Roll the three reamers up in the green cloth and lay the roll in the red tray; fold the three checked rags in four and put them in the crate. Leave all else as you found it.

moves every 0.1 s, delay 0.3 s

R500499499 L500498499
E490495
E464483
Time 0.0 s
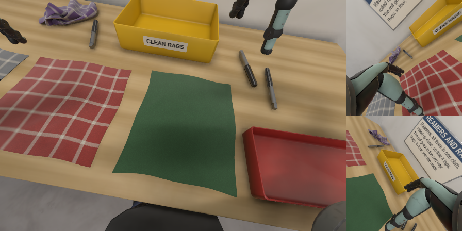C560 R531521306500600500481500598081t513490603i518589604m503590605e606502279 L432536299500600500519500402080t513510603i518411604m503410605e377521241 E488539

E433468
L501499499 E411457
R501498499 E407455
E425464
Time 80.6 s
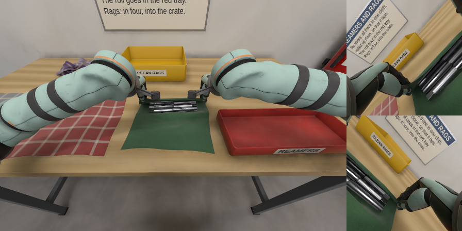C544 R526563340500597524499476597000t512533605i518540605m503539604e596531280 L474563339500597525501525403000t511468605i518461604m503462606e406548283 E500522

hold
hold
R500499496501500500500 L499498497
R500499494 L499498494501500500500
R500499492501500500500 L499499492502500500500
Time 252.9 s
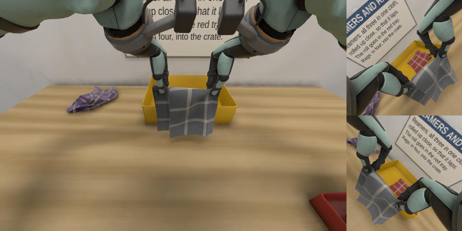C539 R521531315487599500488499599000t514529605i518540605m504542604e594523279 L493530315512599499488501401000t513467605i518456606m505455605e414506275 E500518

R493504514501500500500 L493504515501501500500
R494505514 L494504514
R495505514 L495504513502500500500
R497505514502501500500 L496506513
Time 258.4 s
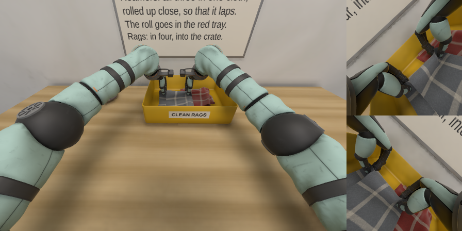C539 R516569379487599500489498599002t513530604i517544605m504546604e557544291 L488569379512599501487502401001t513467604i517454605m504452604e444537291 E500518

R500497499502500500500 L500497500502500500500i500501500
R501497499502500500500i500499500 L500497499502500500500
hold
R500498498
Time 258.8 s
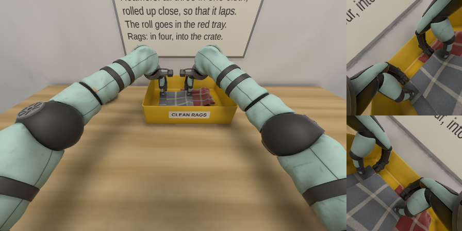C539 R516569381488599503489495599024t513521605i518558605m504557605e557544291 L488569380513599503487504401023t513478604i518443605m503443605e444537290 E500518

hold
hold
hold
hold
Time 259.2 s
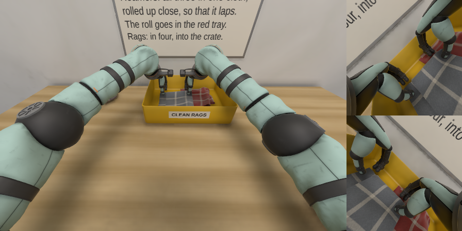C539 R516568381488599505489493599023t513522604i518557605m504557606e557544291 L488568381513599505487507401022t513478604i518443605m503443605e444537290 E500518

R501498496
R501498495
hold
hold
hold
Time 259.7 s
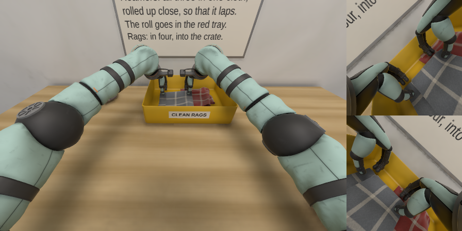C539 R516568381488599505489493599023t513522604i518557605m504557606e558544291 L488568381513599505487507401022t513478604i518443605m503443605e444537290 E500518

R501497502504500501500 L499497502505500499500
R501494507508500501500 L499495507508500499500
R501489506508500501500 L499489505508500499500
R501483502506500501500 L499483502506500499500
R500479499 L499479499
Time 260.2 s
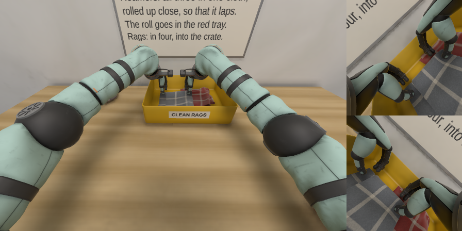C539 R516568382487599508489491599023t513522604i518557605m504557606e559545291 L488568382513599508487510401022t513478604i518443605m503443605e444537291 E500518

R500478496 L500478496
R500478494 L500479493
R500480492499500500500 L500480491499500500500
R500479490 L499479489
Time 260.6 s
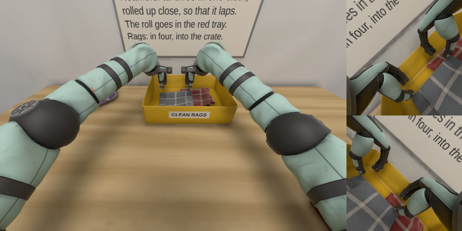C539 R516563385486598516489482598023t513522604i518557605m504557606e559543291 L488563385514598516487518402022t513478604i518443605m503443605e443535290 E500518

R500479488498500500500 L499479487498500500500
R500480485 L499480485
R500481483499500500500 L500481483499500501500
R500485485498500500500 L499485485499500501500
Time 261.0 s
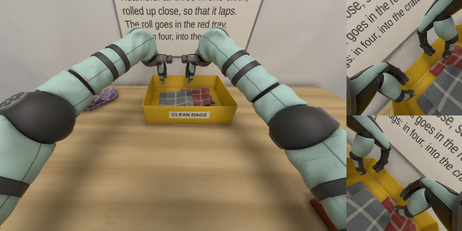C539 R516554383486598515489483598023t513522604i518557605m504557606e559539291 L488554383514598515487517402022t513478604i518443605m503443605e442531290 E500518

R501489488 L499489488498500500500e498493498
R500494493 L499494493
hold
R500499498 L500499498
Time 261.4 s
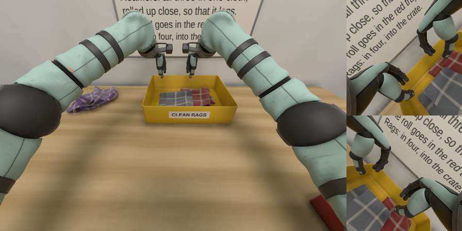C539 R516546377486598513489485598023t513522604i518557605m504557606e562536291 L488546377513598513487515402022t513478604i518443605m503443605e438528289 E500518

hold
hold
hold
L500498498
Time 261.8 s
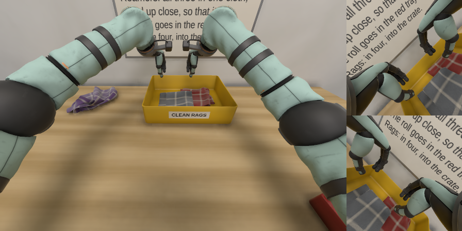C539 R516544375486598512489486598023t513522604i518557605m504557606e563536291 L488545375514598512487514402022t513478604i518443605m503443605e438526289 E500518

hold
L500498498
L500498498
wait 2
R507497489500500498500t500494500i500506500m500506500 L494499497500499500500t500506500i500494500m500494500
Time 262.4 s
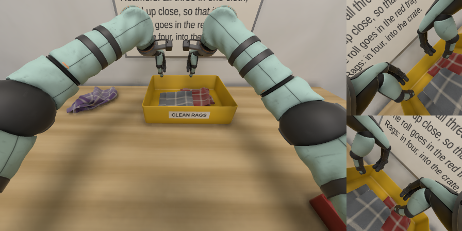C539 R516544375486598512489486598023t513522604i518557605m504557606e563536291 L488544376514598512487513402022t513478604i518443605m503443605e438526289 E500518

R514496479499501497500t500491500i500509500m500509500 L487498496500498501500t500509500i500491500m500491500
R520496471498501497500 L481497495499498502500
R524496466497501496500e532503495 L477497495499498502500
R524497464496502495500 L476497495499498502500
R522497462496502495500 L475498495499498503500
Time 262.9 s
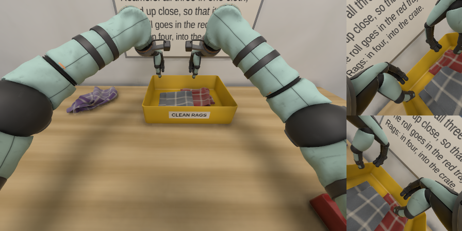C539 R518544372488599512489486598028t513519604i518559605m504560606e568538290 L486544375513598512488513402028t513481604i518441605m503440605e435526288 E500518

R521497462496501495500 L475498496499497502500
R520497461496501496500 L476498495498497502500
R519498461496499497500 L476498495498498502500
R518499461 L476497496499498503500
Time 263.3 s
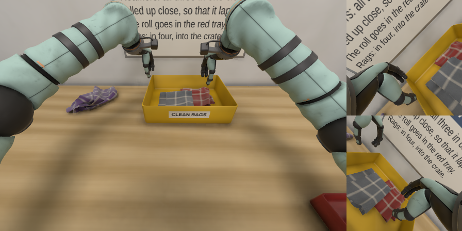C539 R530543356495599509491491599040t513513604i518565605m504566606e583539287 L475543374509599511491512401040t513487604i518435605m503434605e428526287 E500518

R517500459497497500500 L476497496499497503500
R516501459497496500500 L476498495499497502500
R515502459497497500500 L476498495499498502500
R513502459497497500500 L477498496499498502500
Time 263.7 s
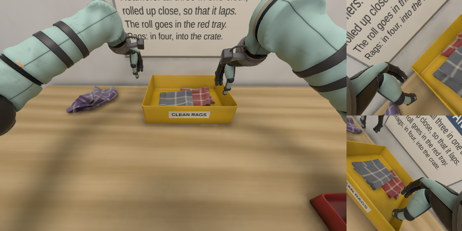C539 R538543339500600506490494599041t513513604i518565605m504566606e597537280 L464543372505599509495509401040t513487604i518435605m503434605e421526286 E500518

R510501466498497499500e517499483 L481498496499498502500e494497498
R507501475 L486498497
R503500487498499500500 L493498498
hold
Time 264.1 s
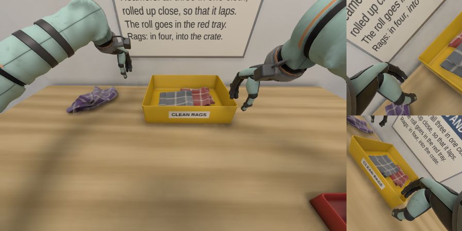C539 R544544324499600504486496599041t513513604i518566605m504566606e610535270 L454543371502600508498508400040t513487604i518435605m503434605e415526284 E500518

R500499499
hold
R500498498
hold
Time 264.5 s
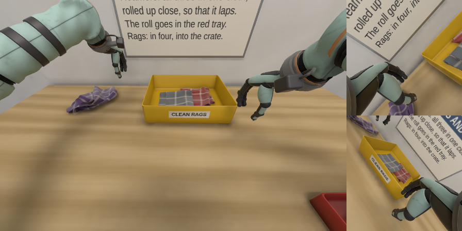C539 R547545315500600502483498599041t513513604i518565605m504566606e613534266 L450542371500600507499507400040t513487604i518435605m503434605e413524283 E500518

R499498499
R499498500
hold
hold
hold
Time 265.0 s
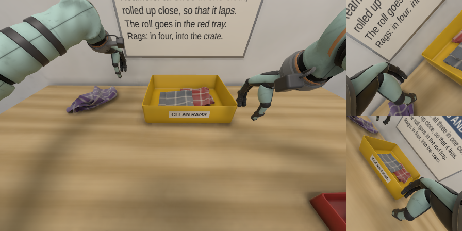C539 R547545315500600501483498599041t513513604i518565605m504566606e613534266 L450542371500600507499507400040t513487604i518435605m503434605e413524283 E500518

B500503500
B500513500
L498499498500499500500 B500526499
B501538498
L493500499 B501549499
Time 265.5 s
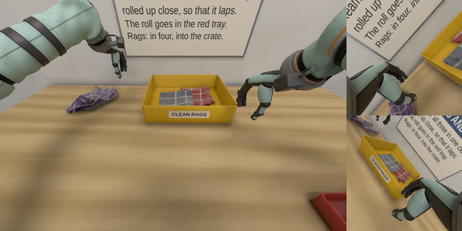C539 R546545315499600502483498599041t513513604i518565605m504566606e612534266 L450542371500600507499507400040t513487604i518435605m503434605e413524283 E500518

B500556499
B500558498
B501558498
B501555499
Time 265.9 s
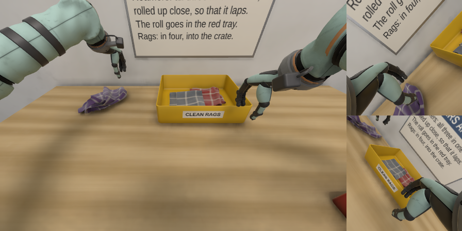C539 R546545315499600502483498599041t513513604i518565605m504566606e612534267 L449542371500600507500507400040t513487604i518435605m503434605e412524283 E500518

B500549499
B500539499
R503498498 B501527499
B500513500
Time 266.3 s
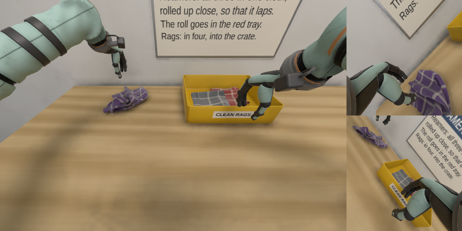C539 R547545315500600502483498599041t513513604i518565605m504566606e610534266 L450542371500600507500507400040t513487604i518435605m503434605e411524283 E500518

hold
hold
hold
hold
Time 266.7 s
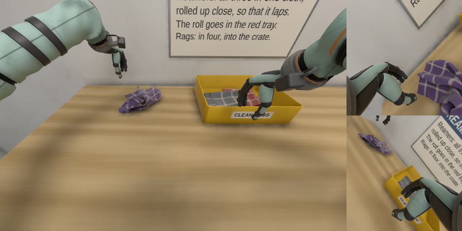C539 R547545315500600502483499599041t513513604i518565605m504566606e615534266 L450543371501600507500507400040t513487604i518435605m503434605e416524283 E500518

hold
hold
hold
hold
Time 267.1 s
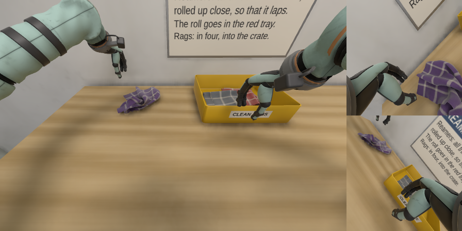C539 R547545315500600501483498599041t513513604i518565605m504566606e613534266 L449543371500600507500507400040t513487604i518435605m503434605e413524283 E500518

L500498498
hold
L498503500
L497508502
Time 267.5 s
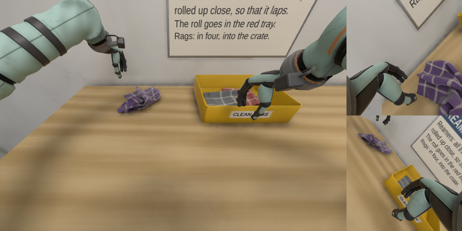C539 R547545315500600502483498599041t513513604i518566605m504566606e613534266 L450543371500600507500507400040t513487604i518435605m503434605e414524283 E500518

L496514504499500500500
L495519506498500500500
L495520507
L494520506499499500500
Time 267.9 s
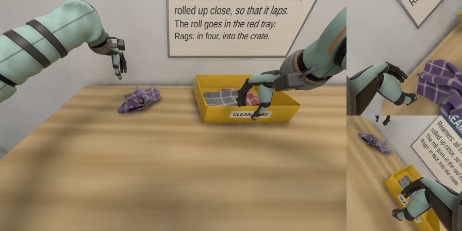C539 R547545315500600502483498599041t513513604i518565605m504566606e613534266 L449544371500600507500507400040t513487604i518435605m503434605e413525283 E500518

L495516505499499500500
L496512503
L498506501500500500500
hold
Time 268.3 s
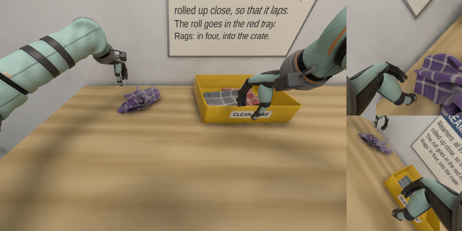C539 R547545315500600501483498599041t513513604i518565605m504566606e613534266 L447554375500600504501504400040t513487604i518435605m503434605e414530284 E500518

hold
L500503500500501500500
L500508502500502500500
L500511504499503500500
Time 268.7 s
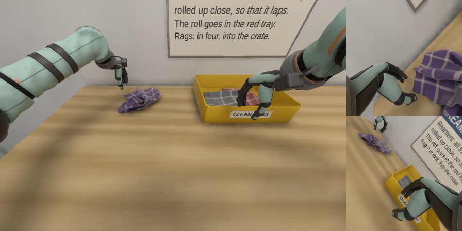C539 R547545315500600502483498599041t513513604i518565605m504566606e613534266 L446558376500600504501504400040t513487604i518435605m503434605e415532285 E500518

L500513505499503500500
L500514505500504500500
L500514504500504500500
L500511503500502500500
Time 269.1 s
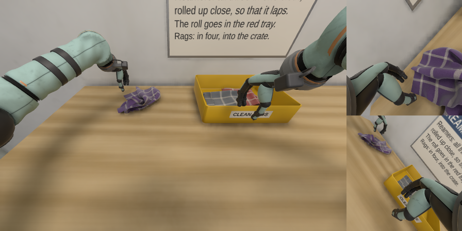C539 R547545315500600502483498599041t513513604i518565605m504566606e613534266 L446561378500600503498503400040t513487604i518435605m503434605e416534286 E500518

L500507502500502500500
hold
L500500498
hold
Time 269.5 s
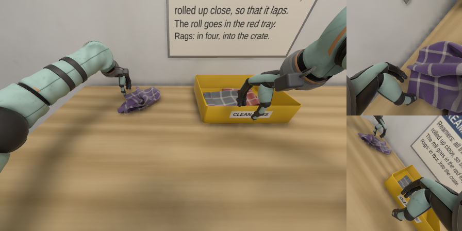C539 R547545315500600501483498599041t513513604i518565605m504566606e613534266 L446567380500600502493502400040t513487604i518435605m503434605e419537287 E500518

hold
hold
hold
L500500498
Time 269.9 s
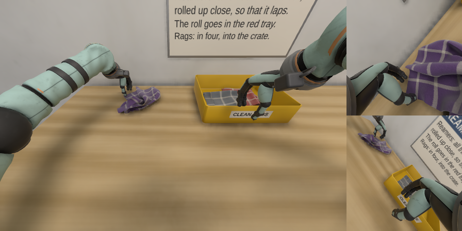C539 R547545315500600502483498599041t513513604i518565605m504566606e613534266 L446569381500600502492502400040t513487604i518435605m503434605e420538287 E500518

L500502498
L500504497
L500505497
L499506498
L500506498
L500504498
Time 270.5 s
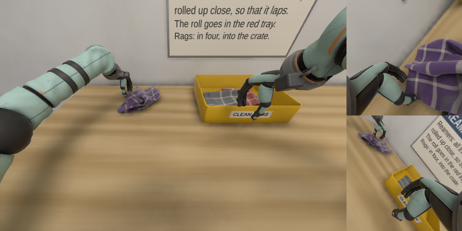C539 R547545315500600501483498599041t513513604i518565605m504566606e613534266 L446571381500600502492502400040t513487604i518435605m503434605e419539287 E500518

L500502498
hold
hold
L499501498
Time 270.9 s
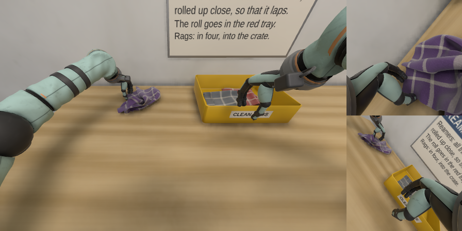C539 R547545315500600501483498599041t513513604i518565605m504566606e613534266 L446574381500600502492502400040t513487604i518435605m503434605e419540287 E500518

hold
Lt500497501i500503500m500503500
Lt500495500i500505500m500505500
Lm500505500
Lt500495500i500505500m500505500
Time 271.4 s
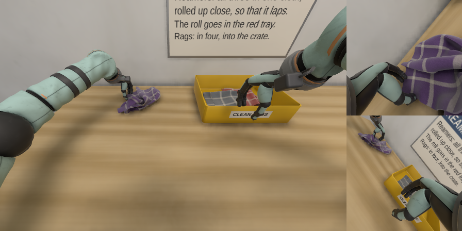C539 R547545315500600502483498599041t513513604i518565605m504566606e613534266 L446574381500600502492502400040t513487604i518434605m503434605e419540288 E500518

Li500505500m500505500
Lt500496500i500505500m500505500
Lt500495500i500505500m500505500
Lt500495500i500505500m500505500
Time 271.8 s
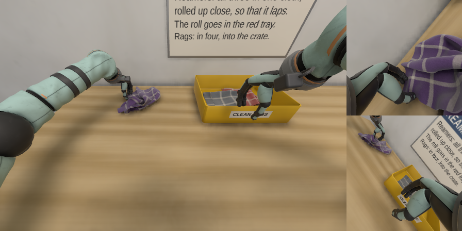C539 R547545315500600502483498599041t513513604i518565605m504566606e613534267 L446574381500600502492502400031t513484604i518440605m503440605e419540288 E500518

Lt500495500i500505500m500505500
Lt500494500i500505500m500505500
Lt500494500i500505500m500505500
Lt500494500i500506500m500505500
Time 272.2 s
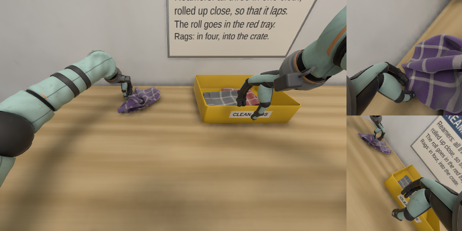C539 R547545315500600502483498599041t513513604i518565605m504566606e613534267 L446574381500600502492502400022t513481605i518446605m503446605e419540288 E500518

Lt500494500i500506500m500505500
Lt500493500i500506500m500506500
Lt500493500i500506499m500506500
Lt501493499i500507498m500506499
